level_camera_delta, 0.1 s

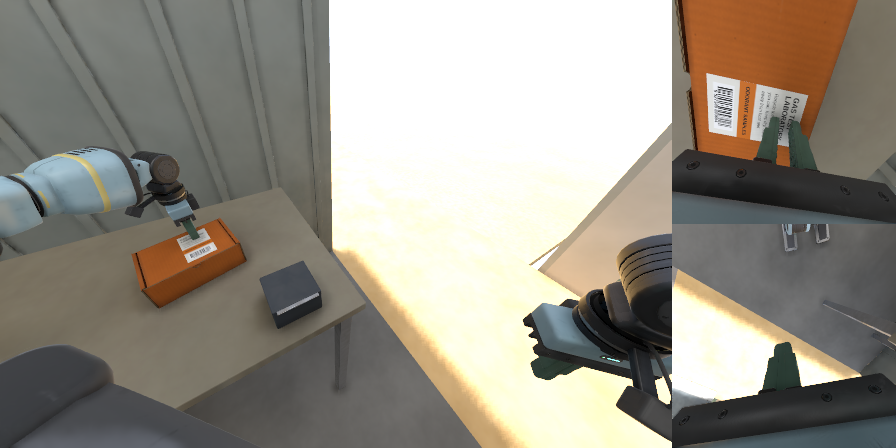R 305 375 116, 0 100 0, -96 0 27, 0. L -419 442 487, 0 100 2, -65 -1 76, 14. Base. Camera 535, 0 64 77, 100 0 0

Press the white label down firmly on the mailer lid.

R500500501500500500500 L502499498502500503499 B500500500
